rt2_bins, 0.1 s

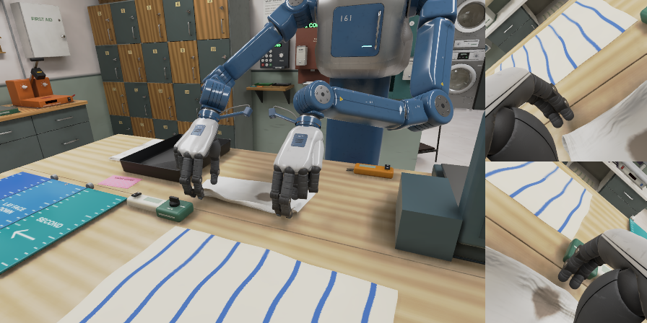R 822 -311 35, 0 0 -100, 100 0 0, 71, tips 21 20 176, 34 112 178, 9 113 178, -14 57 94, -31 56 85. L 821 -51 35, -1 1 -100, -100 0 1, 70, tips 21 -21 176, 33 -112 178, 9 -112 178, -14 -57 94, -30 -56 85. Camera 1476 151 417, -83 -42 -37, -44 90 -4

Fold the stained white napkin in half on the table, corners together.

0 128 128 133 128 128 128 123 128 128 128 128 128 128 128 128 128 128 128 128 128 128 128 128 128 133 128 128 128 123 128 128 128 128 128 128 128 128 128 128 128 128 128 128 128
